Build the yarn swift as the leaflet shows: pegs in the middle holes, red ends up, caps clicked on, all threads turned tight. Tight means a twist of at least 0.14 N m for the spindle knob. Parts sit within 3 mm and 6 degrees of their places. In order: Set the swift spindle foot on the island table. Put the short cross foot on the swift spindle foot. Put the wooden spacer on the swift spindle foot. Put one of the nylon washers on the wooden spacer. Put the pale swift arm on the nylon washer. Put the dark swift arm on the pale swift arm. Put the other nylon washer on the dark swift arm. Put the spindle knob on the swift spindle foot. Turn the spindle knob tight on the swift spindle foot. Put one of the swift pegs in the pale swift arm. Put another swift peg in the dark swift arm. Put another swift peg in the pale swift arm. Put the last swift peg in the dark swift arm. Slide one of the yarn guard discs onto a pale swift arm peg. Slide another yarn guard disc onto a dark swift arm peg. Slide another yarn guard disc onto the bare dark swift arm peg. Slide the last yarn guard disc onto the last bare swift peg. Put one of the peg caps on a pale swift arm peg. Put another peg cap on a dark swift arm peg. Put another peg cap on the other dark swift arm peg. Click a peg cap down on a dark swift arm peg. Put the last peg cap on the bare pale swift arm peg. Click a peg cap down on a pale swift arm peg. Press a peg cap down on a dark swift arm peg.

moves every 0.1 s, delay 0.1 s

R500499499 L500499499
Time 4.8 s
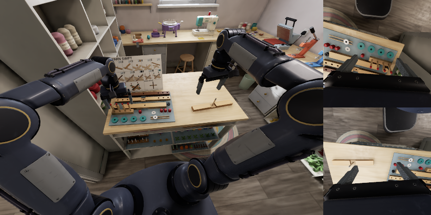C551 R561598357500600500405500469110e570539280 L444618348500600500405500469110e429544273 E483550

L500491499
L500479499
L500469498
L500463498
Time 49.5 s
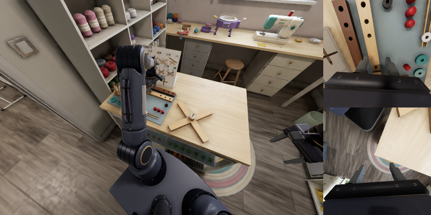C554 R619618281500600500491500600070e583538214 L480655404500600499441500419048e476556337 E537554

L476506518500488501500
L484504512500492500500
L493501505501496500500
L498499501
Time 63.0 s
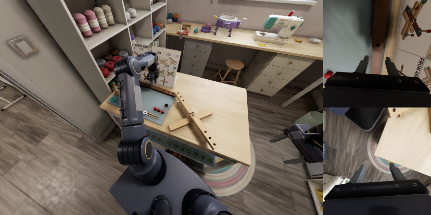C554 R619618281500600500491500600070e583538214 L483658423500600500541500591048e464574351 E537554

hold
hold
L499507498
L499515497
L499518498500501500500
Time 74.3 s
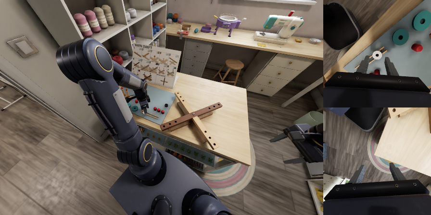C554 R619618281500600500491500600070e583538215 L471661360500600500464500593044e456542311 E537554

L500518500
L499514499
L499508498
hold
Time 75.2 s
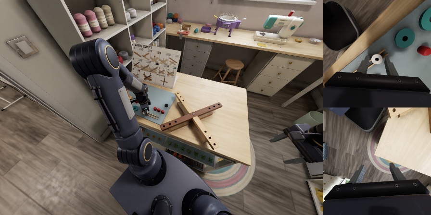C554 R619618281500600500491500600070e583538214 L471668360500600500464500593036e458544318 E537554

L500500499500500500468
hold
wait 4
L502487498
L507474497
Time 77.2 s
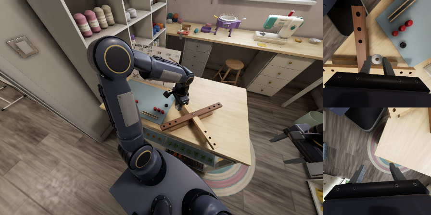C554 R619618281500600500491500600070e583538214 L528639351499600500464500593031e469541315 E537554

L548493491
L542496492
L531498494
L521498496
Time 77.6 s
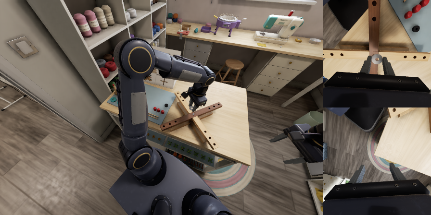C554 R619618281500600500491500600070e583538214 L548637347499600500464500593031e482544320 E537554

L510498497
hold
hold
hold
L499510500
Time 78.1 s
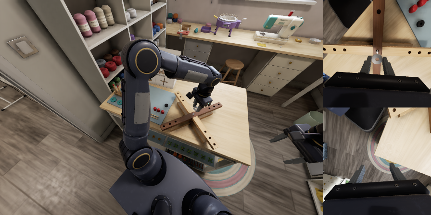C554 R619618281500600500491500600070e583538214 L553636347500600500464500593031e486545321 E537554

L499519500
L498523500
L498522500
L498517500
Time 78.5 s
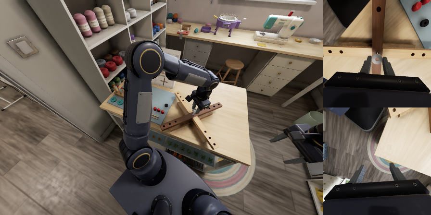C554 R619618281500600500491500600070e583538214 L552643347500600500464500593031e489546323 E537554

L499512499
L500509499
L499509499
L499509500
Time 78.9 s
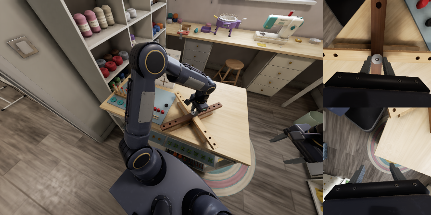C554 R619618281500600500491500600070e583538214 L552650347500600500464500593031e491548324 E537554

L499508500500500500513
L499505500
hold
hold
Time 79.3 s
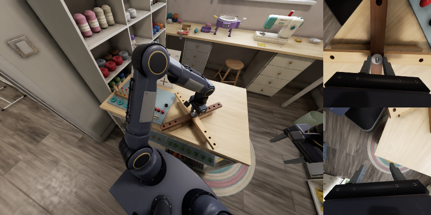C554 R619618281500600500491500600070e583538214 L552653347500600500464500593031e492549326 E537554

hold
hold
hold
hold
R494500503500495499500 L497488500500500500495
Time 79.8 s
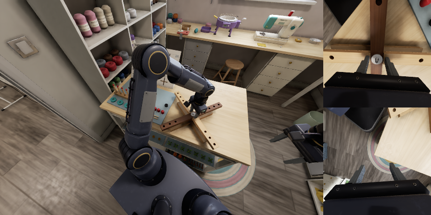C554 R619618281500600500491500600070e583538214 L552653347500600500464500593044e492549326 E537554

R490501506501489499500 L494478503
R486501508501485498500 L481480512
R484502509501483497500 L467490522
R483503510501483497500 L461500527500499500500
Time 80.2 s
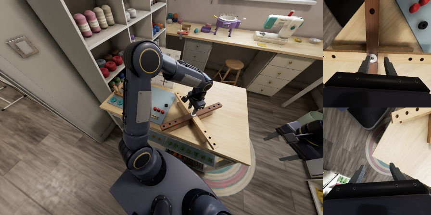C554 R615618284502600501474499597070e583538214 L546646351500600500464500593039e487546324 E537554

R483503510501482498494 L459506528
R484503509501482498500 L459509527
R484504510501483498500 L460510527
R483506510501483498500 L461512526501499500500
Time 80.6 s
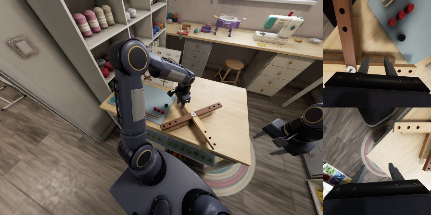C554 R609620288505600504452499588064e582538215 L531649361500600500463500593039e477546324 E537554

R483507510502482498500 L464514525
R483508510502482498500 L469516521500499500500
R483509510502482498500 L473517518
R483509510502482499500 L480514513
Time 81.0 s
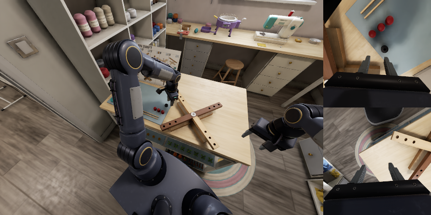C554 R600624293507599508428499569064e583537216 L514656373500600500462500592039e472548327 E537554

R484508510502482499500 L487509508
R483508510502482498500 L493504503
R483509509502483499500
R483509510503482499500
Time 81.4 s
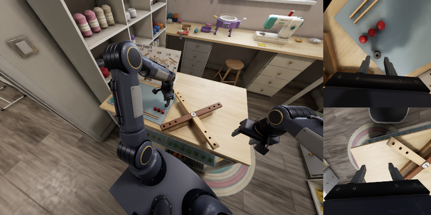C554 R593628298506599512412500547064e583537219 L509660376500600500462500592039e471550330 E537554

R483509510503482499500
R483509510503483500500
R483509510502482500500
R484510509502483499500
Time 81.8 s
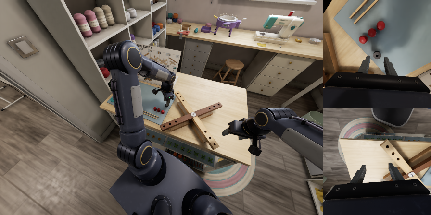C554 R586632303503599517402499522064e583538222 L509660376500600500462500592039e471550330 E537554

R483511509503483499500
R483512510503482500500
R482513510503482501500
R482515510503483501500
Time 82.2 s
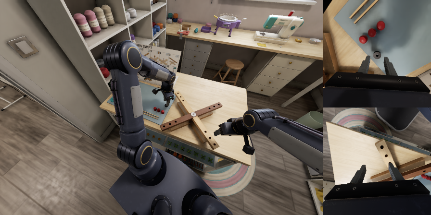C554 R578637307498598521400500495064e584538228 L509660376500600500462500592039e471550330 E537554

R482515510503482500500
R483514509502483500500
R484513508502484501500
R488510506502488501500
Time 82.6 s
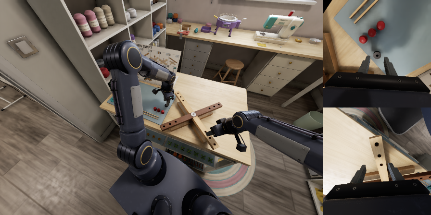C554 R570644311492597522405499469064e586540235 L509660376500600500462500592039e471550330 E537554

R492506503502492500500
R496503501
hold
hold
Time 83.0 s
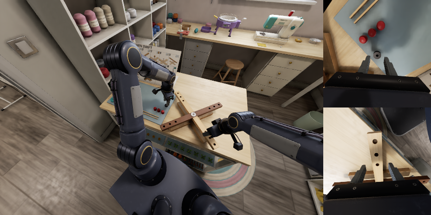C554 R567647313489597523409500459064e588542239 L509660376500600500462500592039e471550330 E537554

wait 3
R501499499
L500499499
hold
hold
R499509498 L500506499
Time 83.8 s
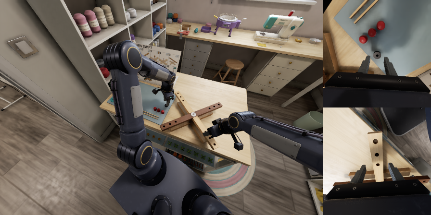C554 R568647313489597523409500459064e588542239 L509660376500600500462500592039e471550330 E537554

R499518497 L501513499
R499522497 L500516499e502508510
R499522498 L500516499
R499521499 L499512499
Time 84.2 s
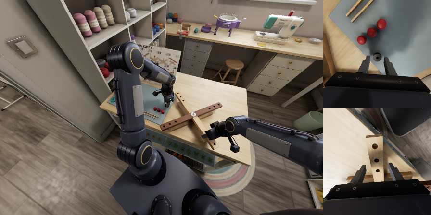C554 R568653312489597523409500459064e588543243 L509664376500600500462500592039e472552333 E537554

R500522499 L500509499501500500461
R500521499 L500505499
R500521499 L500502499
R500517499 L500500499
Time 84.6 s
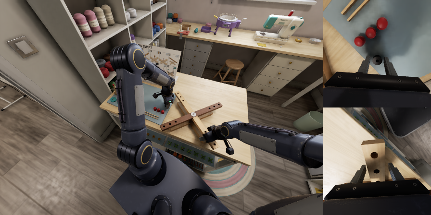C554 R567664313489597523409500459064e588546251 L509669376500600501462499592039e473554335 E537554

R500512498500499500460 L500500499
R500507498501500500460
R500504499500500500460
R500500500500500500500
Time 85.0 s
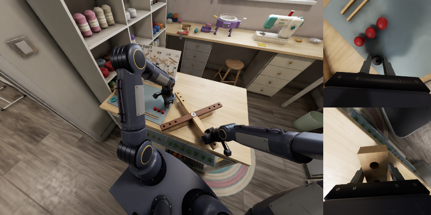C554 R567669312489597524409500459064e588548256 L509669376500600501462499592027e473554335 E537554

R500499499
R500499499500500500460
R500500498500500500490
R500500498500500500490
R500500498500500500490
hold
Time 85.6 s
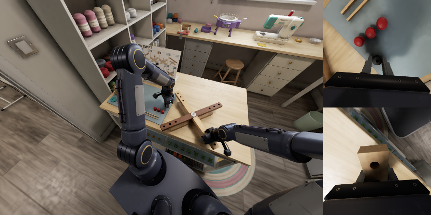C554 R568669312489597524409500459044e588548256 L509669376500600501462499592026e473554335 E537554

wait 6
L501486498500499500500
L504474496500497500500
L511472492500491500500
L516476487500485500500
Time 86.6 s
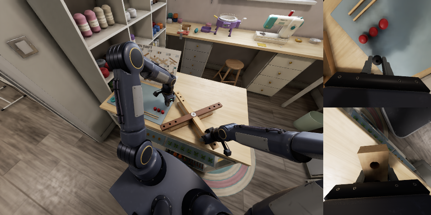C554 R568669313489597524409500459044e588548256 L511662375500600501458499591026e472551332 E537554

L520477485500482500500
L520478484500481500500
L520481485500481500500
L521483484500481500500
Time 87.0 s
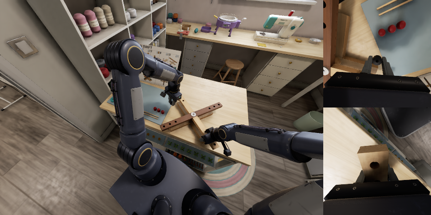C554 R568669313489597523409500459044e588548256 L519653369500600501435499576026e474547326 E537554

L521485484500481500500
L521486484500481500500
L520487485500481500500
L521488485500481499500
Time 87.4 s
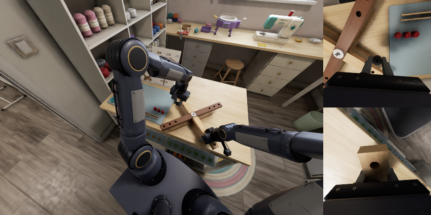C554 R568669313489597523409500459044e588548256 L529647363500600501416499554026e478544322 E537554

L520488485500482499500
L520488484499482500500
L520488484499481500500
L521490484500481500500
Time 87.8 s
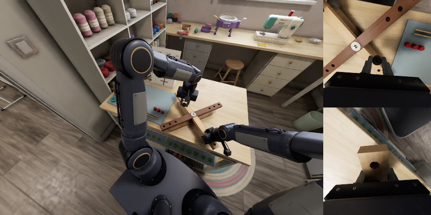C554 R567669313489597523409500459044e588548256 L538642356500600500404500528026e481543319 E537554

L521492484500481500500
L520494485500482500500
L519495485500482500500
L518496485500483500500
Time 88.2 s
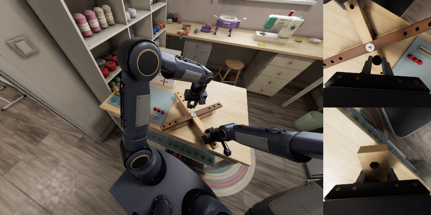C554 R567669313489597523409500459044e588548256 L547638350500600500400500500026e486542316 E537554

L514498488500486500500
L509498493500491500500
L505499496500495499500
hold
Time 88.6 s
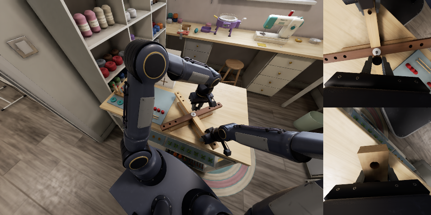C554 R567669313489597523409500459044e588548256 L552638346500600500402499482026e491542314 E537554

hold
hold
L500508499
L500516499
L499519500
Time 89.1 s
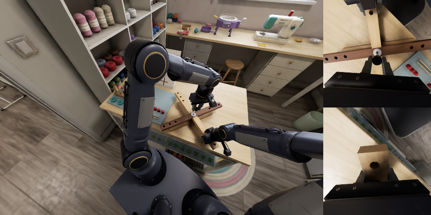C554 R567669313489597523409500459044e588548256 L553639346500600500402500481026e492542315 E537554

L499517500501500500500
L499513499
L500509499
L500508500
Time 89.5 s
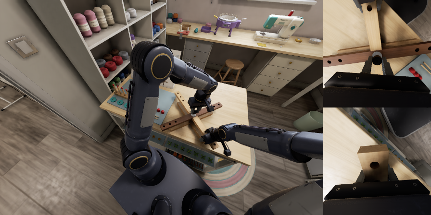C554 R567669313489597523409500459044e588548256 L552647346500600500402500481026e495544316 E537554

L499507499
L499505499
hold
hold
L500502499500523500500
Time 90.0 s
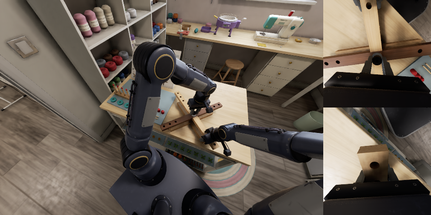C554 R567669313489597524409500459044e588548256 L552649347500600500402500481026e496545317 E537554

L500502499500546500500
L500501499500555500500
L500501499500556500500
L500501499500556500500
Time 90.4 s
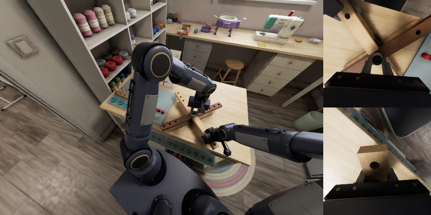C554 R568669313489597524409500459044e588548256 L553649347500600500406500534026e494546320 E537554

L500501499500556500500
L500501499500556500500
L500501499500556499500
L500501499500555499500
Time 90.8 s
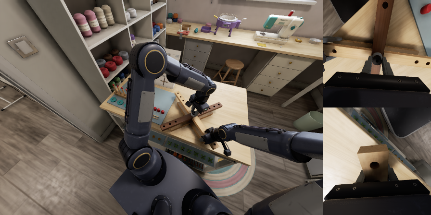C554 R567669313489597524409500459044e588548256 L553649346500600500464500593026e490548325 E537554

L500501499500556500500
L500501499500555500500e493510516
L500501499500557500500
L500501499500556500500
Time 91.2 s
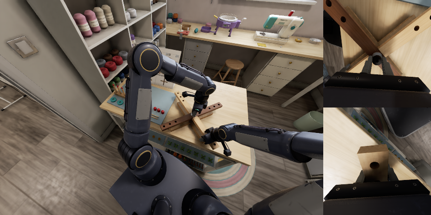C554 R567669313489597524409500459044e588548256 L553650346501600500543500590026e487551331 E537554

L500501499500556500500
L500501499500556500500
L500501499500556500500
L500501499500556500500
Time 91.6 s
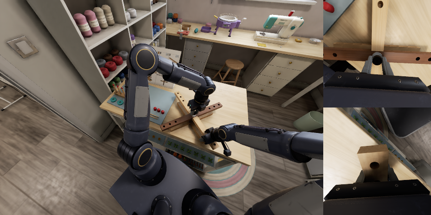C554 R568669313489597524409500459044e588548256 L553650346500600500596500528026e484555335 E537554

L500501499500555500500
L500501499500556500500
L500501499500552500510
L500501499500533500500
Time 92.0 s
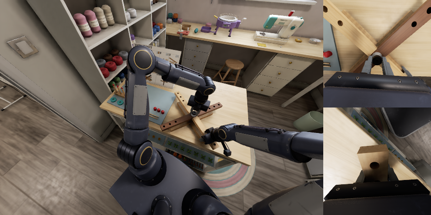C554 R568669313489596524409500459044e588548256 L552650346500600499585500448026e482559340 E537554

L500501499500512500500
hold
hold
L500499499
